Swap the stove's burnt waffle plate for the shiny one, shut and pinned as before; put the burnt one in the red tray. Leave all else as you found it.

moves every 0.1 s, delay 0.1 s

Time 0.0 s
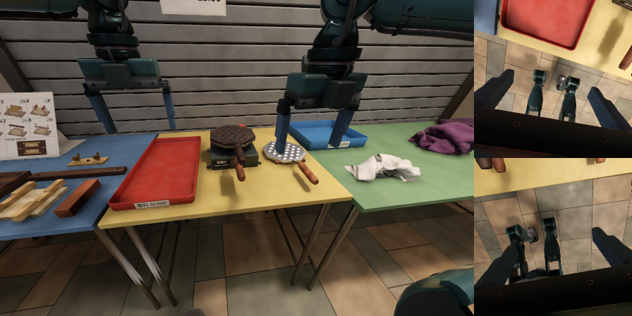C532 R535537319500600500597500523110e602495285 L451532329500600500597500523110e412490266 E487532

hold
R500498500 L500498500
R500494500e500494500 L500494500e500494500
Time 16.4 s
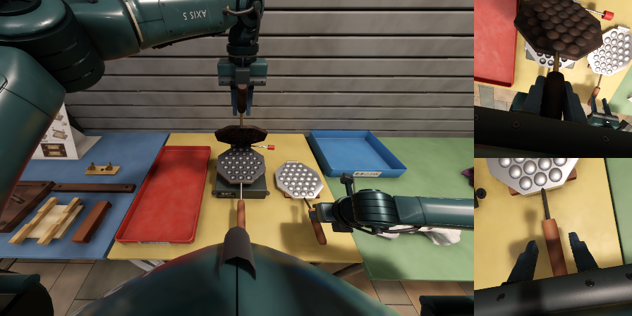C545 R566622307501593537600500499046e631540262 L504556350500600498600500499026e445508305 E500545

R499513504 L501489500
R499519504 L501486500
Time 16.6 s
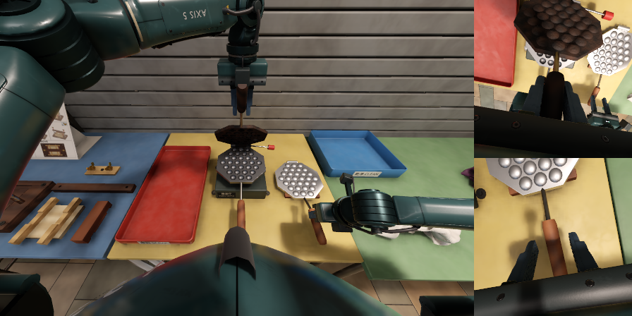C545 R566624308501593537600500499046e630541264 L504555350500600498600500499026e445507305 E500545

R500522505e496514507 L500484500
R499523506e496517506 L500485500
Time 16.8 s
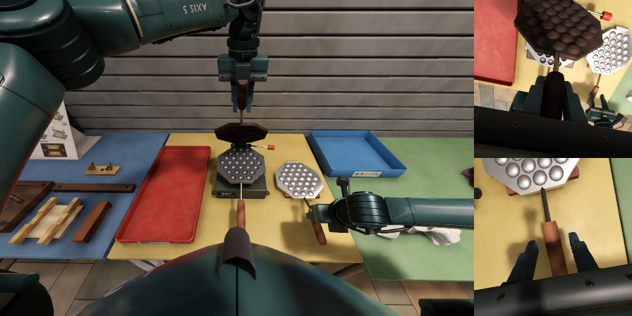C545 R566628309501593537600500499046e629544266 L504552350500600498600500499026e446506304 E500545

R499522505 L501487500
R499519505501499500500 L501491500
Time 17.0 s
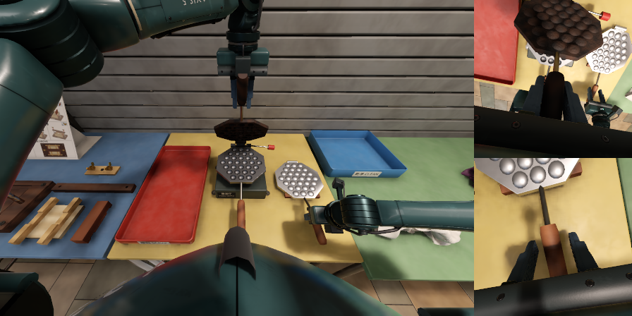C545 R566634310500593537600500499046e628547267 L504550350500600498600500499026e447505304 E500545

R500515504
R500508502 L500497500503500500500
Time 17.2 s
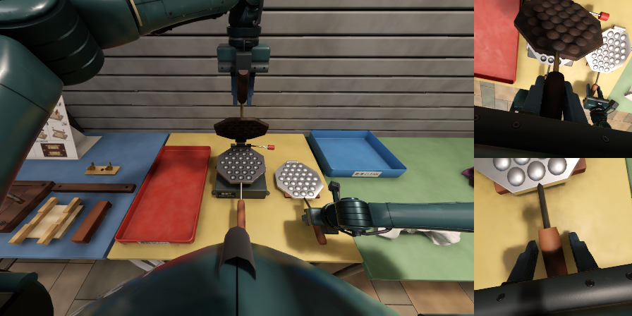C545 R565638311500593538600500500046e627548269 L504548350500600498600500499026e447505304 E500545

hold
hold
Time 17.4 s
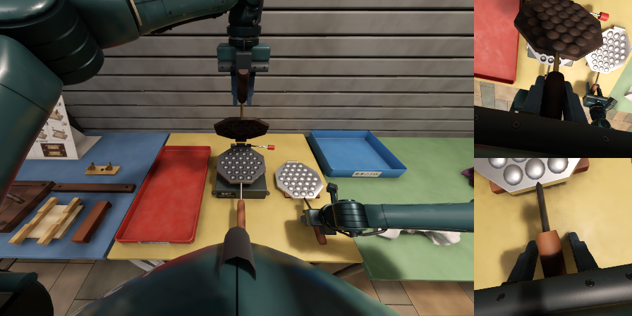C545 R565639312500593538600500500046e627549269 L504548350500600499600500499026e447505304 E500545

R500499499500500500460
R500499500500500500460
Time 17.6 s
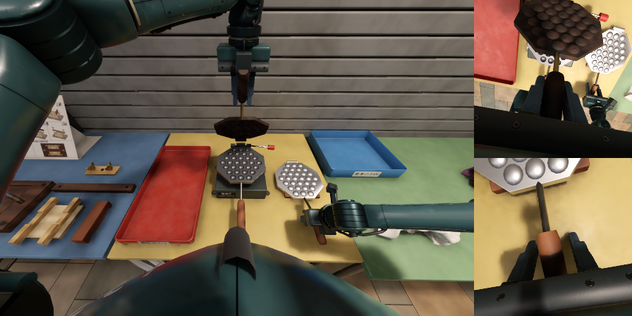C545 R565639312500593538600500500045e627549269 L504548350500600499600500499026e447505304 E500545

R500499500500500500460
hold
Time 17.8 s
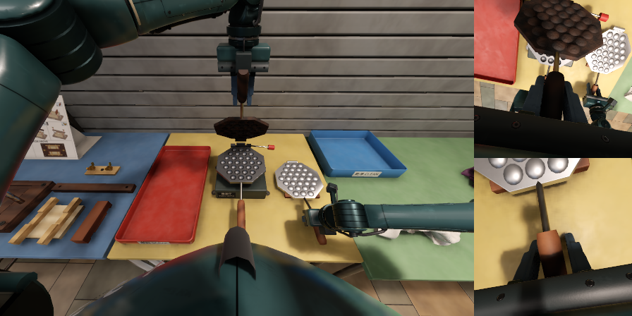C545 R565639312500593538600500500027e627549269 L504548350500600499600500499026e447505304 E500545

hold
hold
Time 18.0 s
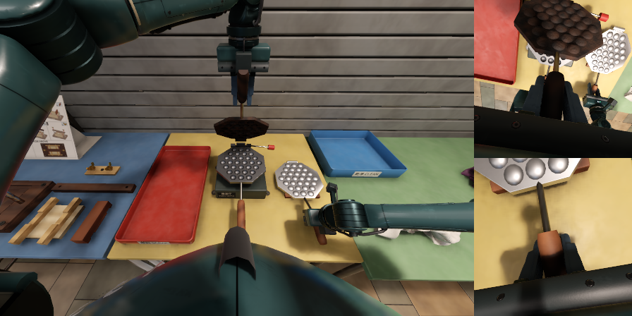C545 R565639312500593538600500500025e627549269 L504549350500600499600500499026e447505304 E500545

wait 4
R500499499
hold
hold
R500492500499500500504 L494491501503500500504
R500482501 L485486502
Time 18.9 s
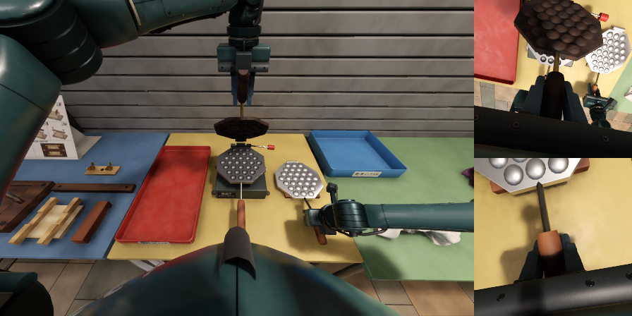C545 R565638311500593536600500500026e627548269 L503548350500600499600500499026e446504303 E500545

R499469506499500500500 L470487504
R500459509498501500500 L458492505
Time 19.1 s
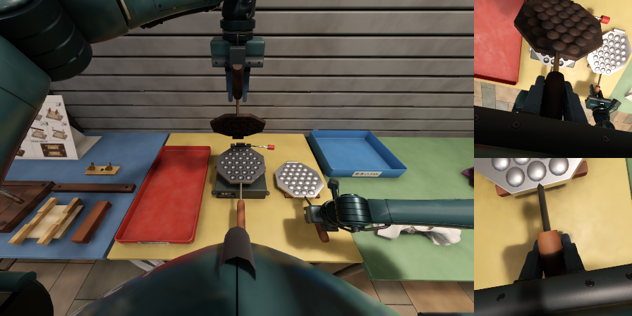C545 R565632313500594535600500500026e628545268 L498545351500600500600500499026e441503303 E500545

R499454513498501500500 L451496506
R500455516497500500500 L450497506
